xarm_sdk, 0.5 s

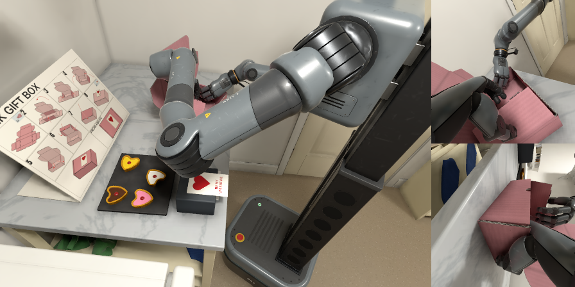R 535 -101 27, 77 -1 -64, 1 100 -1, 7, tips 16 35 123, 24 58 124, 6 59 124, -14 60 122. L 494 76 113, 0 -2 -100, -11 99 -2, 59, tips 17 -7 124, 27 -82 125, 6 -82 125, -16 -83 121. Base. Camera 33 660 646, 35 -61 -71, -84 -55 6
right.set_servo_cartesian([535.5, -100.6, 27.2, -179.5, 50.4, 179.6])
right.set_gripper_position(58)
right.move_thumb(16.4, 35.3, 122.9)
right.move_index(24.5, 57.6, 123.6)
right.move_middle(5.6, 59.3, 124.2)
right.move_ring(-13.8, 60.4, 121.7)
left.set_servo_cartesian([493.8, 75.8, 112.5, -178.7, 0.1, -173.5])
left.set_gripper_position(520)
left.move_thumb(17.2, -7.2, 123.6)
left.move_index(26.8, -82.4, 124.8)
left.move_middle(5.6, -82.5, 124.6)
left.move_ring(-15.8, -83.0, 121.2)
base.move(0.0, 0.0, 0.0)

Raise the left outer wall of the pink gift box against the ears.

right.set_servo_cartesian([535.2, -99.9, 15.8, -179.4, 53.3, 178.6])
right.set_gripper_position(0)
right.move_thumb(17.4, 42.8, 120.8)
right.move_index(24.5, 56.0, 122.9)
right.move_middle(5.6, 56.6, 123.3)
right.move_ring(-13.7, 56.6, 120.5)
left.set_servo_cartesian([495.3, 71.9, 134.2, -179.9, 0.2, -173.5])
left.set_gripper_position(604)
left.move_thumb(17.2, -4.6, 123.4)
left.move_index(27.0, -89.1, 124.8)
left.move_middle(5.6, -89.0, 124.6)
left.move_ring(-16.0, -89.4, 121.2)
